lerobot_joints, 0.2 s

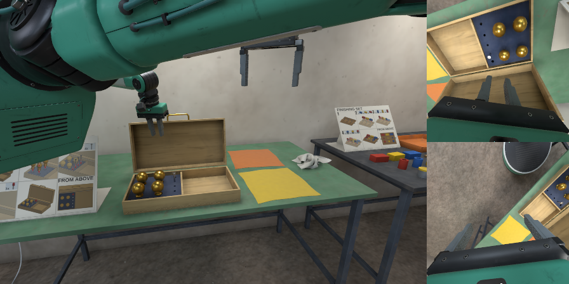R joints 148 83 -127 123 -73 104 -141, 406 -435 477, 0 0 -100, 0 100 0, 110. L joints 86 24 -96 116 71 -89 109, 495 34 273, 21 5 -98, -27 96 0, 27. Torso joints 782. Base. Camera -116 -583 494, 82 48 -30, 50 -87 -2
{"right_j1.pos": 148.1, "right_j2.pos": 83.1, "right_j3.pos": -126.9, "right_j4.pos": 122.6, "right_j5.pos": -73.3, "right_j6.pos": 104.2, "right_j7.pos": -140.6, "right_grip.pos": 100, "left_j1.pos": 85.7, "left_j2.pos": 23.8, "left_j3.pos": -95.7, "left_j4.pos": 115.7, "left_j5.pos": 71.1, "left_j6.pos": -88.7, "left_j7.pos": 108.9, "left_grip.pos": 24, "t1.pos": 782.2, "forward.pos": 0.0, "left.pos": 0.0, "turn_left.pos": 0.0}

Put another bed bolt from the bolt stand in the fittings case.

{"right_j1.pos": 148.2, "right_j2.pos": 83.0, "right_j3.pos": -126.8, "right_j4.pos": 122.6, "right_j5.pos": -73.2, "right_j6.pos": 104.2, "right_j7.pos": -140.4, "right_grip.pos": 100, "left_j1.pos": 88.1, "left_j2.pos": 29.6, "left_j3.pos": -93.3, "left_j4.pos": 121.8, "left_j5.pos": 74.6, "left_j6.pos": -91.0, "left_j7.pos": 108.4, "left_grip.pos": 24, "t1.pos": 782.0, "forward.pos": 0.0, "left.pos": 0.0, "turn_left.pos": 0.0}
